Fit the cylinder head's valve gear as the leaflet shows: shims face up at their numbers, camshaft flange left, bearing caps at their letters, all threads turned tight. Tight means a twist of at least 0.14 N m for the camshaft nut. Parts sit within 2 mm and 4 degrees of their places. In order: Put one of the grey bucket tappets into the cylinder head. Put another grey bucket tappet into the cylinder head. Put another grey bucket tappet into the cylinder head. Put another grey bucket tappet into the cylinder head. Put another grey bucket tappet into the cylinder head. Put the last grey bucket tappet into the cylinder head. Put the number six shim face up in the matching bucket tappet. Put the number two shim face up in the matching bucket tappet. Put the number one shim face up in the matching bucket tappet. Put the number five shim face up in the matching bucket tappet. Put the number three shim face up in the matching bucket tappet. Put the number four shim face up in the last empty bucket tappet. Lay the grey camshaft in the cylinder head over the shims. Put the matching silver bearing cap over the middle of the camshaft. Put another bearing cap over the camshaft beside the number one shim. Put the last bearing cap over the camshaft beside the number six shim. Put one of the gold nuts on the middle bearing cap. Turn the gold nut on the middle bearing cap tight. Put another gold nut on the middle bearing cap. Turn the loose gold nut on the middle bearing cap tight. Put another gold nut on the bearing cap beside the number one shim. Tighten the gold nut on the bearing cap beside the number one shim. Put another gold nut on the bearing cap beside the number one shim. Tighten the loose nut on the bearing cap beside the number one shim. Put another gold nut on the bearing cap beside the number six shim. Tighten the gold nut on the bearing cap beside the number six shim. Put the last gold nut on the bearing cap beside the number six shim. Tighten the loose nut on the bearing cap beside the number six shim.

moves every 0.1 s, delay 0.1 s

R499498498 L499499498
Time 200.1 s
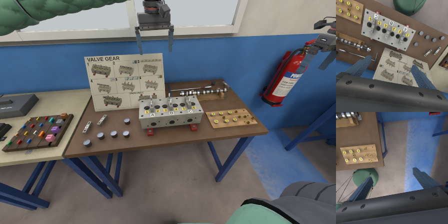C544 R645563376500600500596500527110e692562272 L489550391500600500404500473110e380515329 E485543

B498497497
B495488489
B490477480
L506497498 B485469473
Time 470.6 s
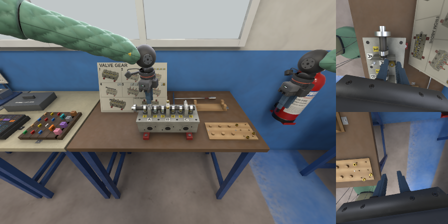C540 R641600379500600500599500515028e684507265 L479598387500600500522500598015e373497332 E500539

hold
L499498499500504500500
L499499499500522500500
L499499499501543500500e497516507
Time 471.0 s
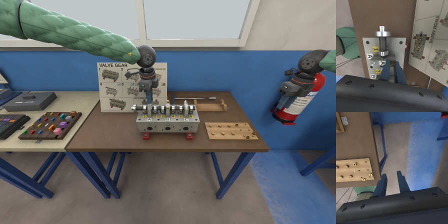C540 R642600379500600500599500515028e684507265 L479598387500600500524500597012e373497332 E500539

L499499498501553500500
L499499498500556500500
L499499498500555500500e496520508
L499499498500556499500
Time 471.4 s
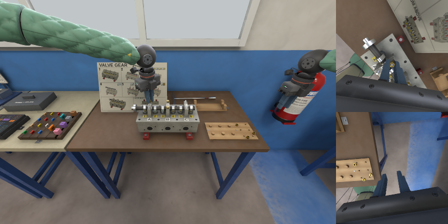C540 R642600379500600500599500515028e684507265 L479598387500600500580500560012e370504334 E500539

L499499498500555499500e498518507
L499499498500556500500
L499499498500557500500
L499499498500556500500e500516507
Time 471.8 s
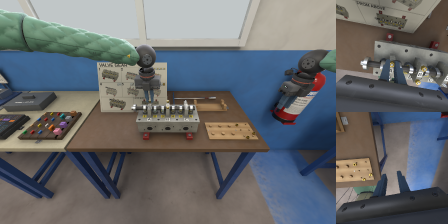C540 R642600379500600500599500515028e684507265 L479598387500600500599500484012e367510335 E500539

L499499498500556500500
L499499498500555500500
L499499498500556500500e501516507
L499499498500557500500
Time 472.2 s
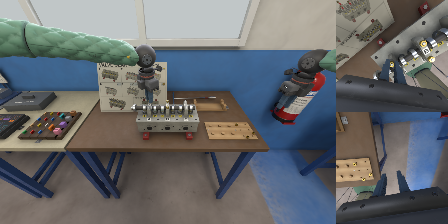C540 R642600379500600500599500515028e684507265 L479598387500600501557500418012e365516336 E500539

L499499498500555500500
L499499499499555500500e502514506
L499499499500556500500
L499499499500555500500e501512505
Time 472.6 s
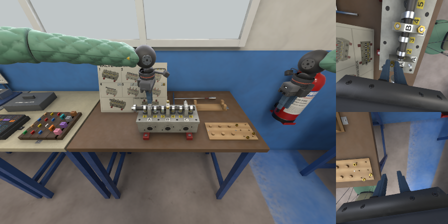C540 R642600379500600500599500515028e684507265 L479598387500600500480500402012e364521337 E500539

L499499499500555500500
L499499499500556500500e504511506
L499499499500556500500
L499499499500556500500
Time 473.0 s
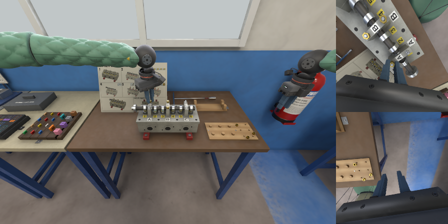C540 R642600379500600500599500515028e684507265 L479598387500600500415500447012e363525338 E500539

L499499499500557500500e502511505
L499499499500556500500
L499499499500555500500
L499499499500552500500e502510504
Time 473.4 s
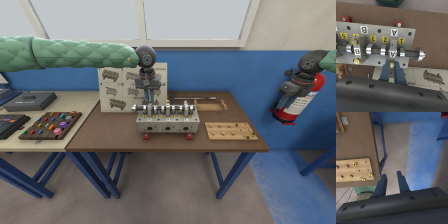C540 R642600379500600500599500515028e684507265 L479598387500600500403500524012e363529338 E500539

L499499499500532500500
L499499499500513500500
hold
hold
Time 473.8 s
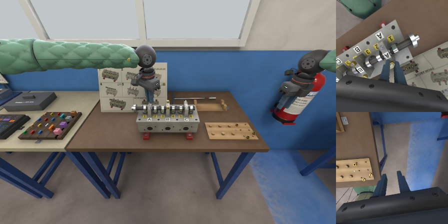C540 R642600379500600500599500515028e684507265 L479598387500600500426500567012e362531339 E500539

L499499499500500500510
L499499499500500500509
hold
hold
L499498499500496500500
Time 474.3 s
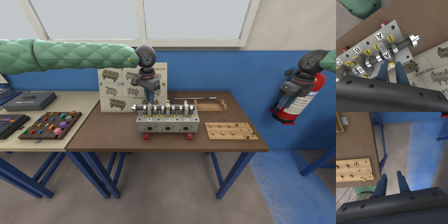C540 R642600379500600500599500515028e684507265 L479598387500600500426500568021e363531339 E500539

L499498499501478500500
L499498499501458500500e504496502
L499499498500446499500
L499498498500445499500e506493502
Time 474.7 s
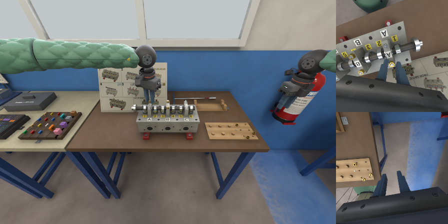C540 R642600379500600500599500515028e684507265 L479598387499600500409499542021e363530339 E500539

L499498499500444500500
L499498499500445500500e506492502
L499499499500443500500
L499498499500444500500e506492502
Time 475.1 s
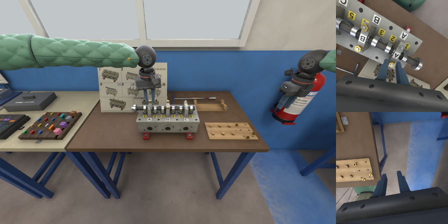C540 R642600379500600500599500515028e684507265 L479598387500600500407500464021e363526338 E500539

L499499499500444500500
L499499499500444500500e506492502
L499499499500445500500
L500498499501445500500e505491501
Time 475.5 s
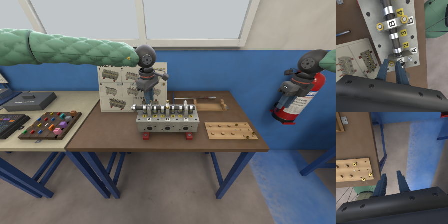C540 R642600379500600500599500515028e684507265 L479598387500600500462499408021e364522337 E500539

L500499499501443500500
L499498499500443500500e506490501
L499498499500444499500
L499498499500445500500e507490501
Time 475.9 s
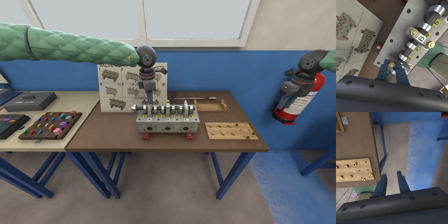C540 R642600379500600500599500515028e684507265 L479598387500600500541500409021e365517337 E500539

L499499499500444500500
L499499499500444500500e508488501
L499499499500445500500
L499498499500445500500
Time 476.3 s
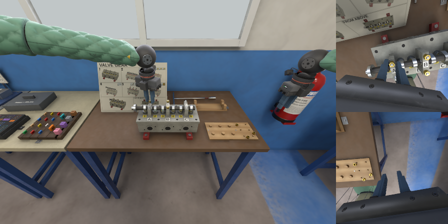C540 R642600379500600500599500515028e684507265 L479598387500600500594500466021e367512335 E500539

L499499499500444500500e510488501
L499498499500443500500
L500498499500444500500
L499498499500444500500e512485501
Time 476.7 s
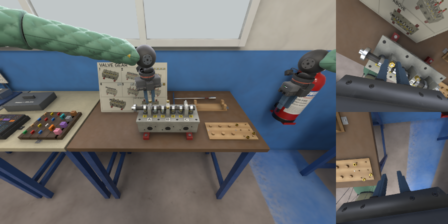C540 R642600379500600500599500515028e684507265 L479598387500600500590500543021e369506334 E500539

L499499499500444500500
L499498499500449500500
L499499498500466500500
hold
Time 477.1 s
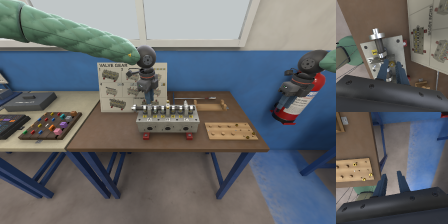C540 R642600379500600500599500515028e684507265 L479598387500600500533500594021e372499333 E500539

L498499499500498500500
L499499499500500500479
L499499499
hold
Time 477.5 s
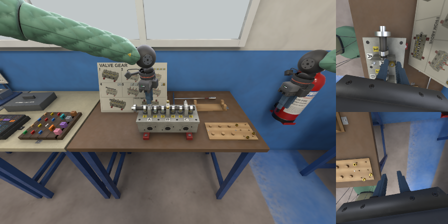C540 R642600379500600500599500515028e684507265 L479598387500600500521500598021e373498333 E500539

hold
L499499499500504500500
L499499499500522500500e502509506
L499499499500542500500
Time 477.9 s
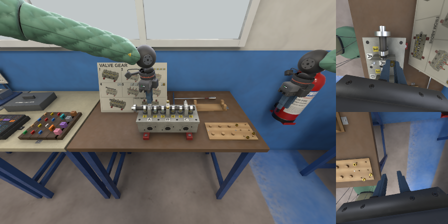C540 R642600379500600500599500515028e684507265 L479598387500600500523500597012e373498333 E500539

L499499499500553500500
L499499499500555500500e496520508
L499499499500556500500
L499499499500555500500e499517508
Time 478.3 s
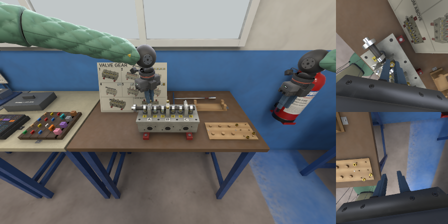C540 R641600379500600500599500515028e684507265 L479598387500600500579500561012e370504334 E500539

L499499499500554500500
L499499499500555499500
L499499499500555499500e498517506
L499499499500555500500
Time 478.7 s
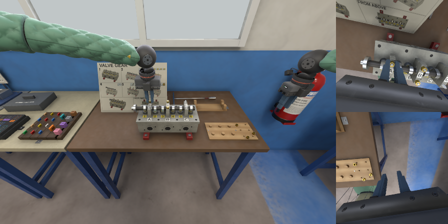C540 R642600379500600500599500515028e684507265 L479598387500600500599500486012e367511335 E500539

L499499499500555500500
L499499499500554500500e500515506
L499499499500554499500
L499499499500555499500e499514505
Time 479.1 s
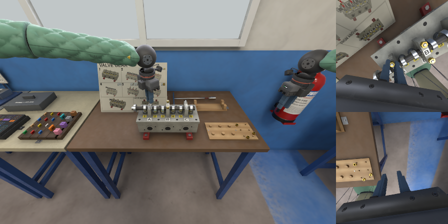C540 R642600379500600500599500515028e684507265 L479598387500600500559500420012e366516336 E500539

L499499499500555500500
L499499499500556500500e501513506
L499499499500556500500
L499499499500555500500e501512505
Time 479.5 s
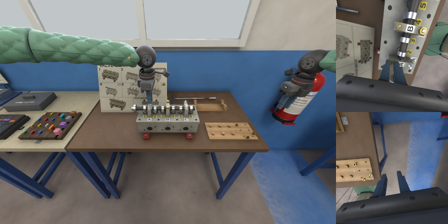C540 R642600379500600500599500515028e684507265 L479598387500600500484500401012e364521337 E500539

L499499499500554500500
L499499499500556500500e502512505
L499499499500555500500
L499499499500551500500e502512505
